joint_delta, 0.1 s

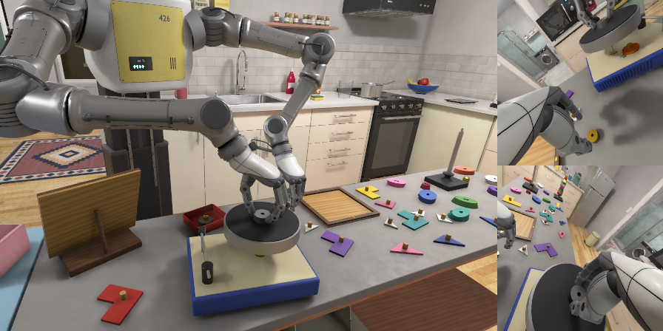R joints 59 36 -63 87 -128 54 -154, 648 -15 169, 0 0 -100, 79 61 0, 29, tips 15 29 134, 25 72 135, 6 75 135, -11 69 131. L joints 65 58 -123 114 -8 -49 121, 526 213 62, 0 0 -100, -98 20 0, 27, tips 14 -22 136, 16 -83 138, 6 -47 92, -11 -42 78. Torso joints 847. Camera 1049 -419 504, -69 62 -37, 66 75 3

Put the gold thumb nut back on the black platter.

R501501500502500501501485t494535486i498477492m500486494r500500500 L500500500500500500500565t495532497i507472498m499441544r498447556
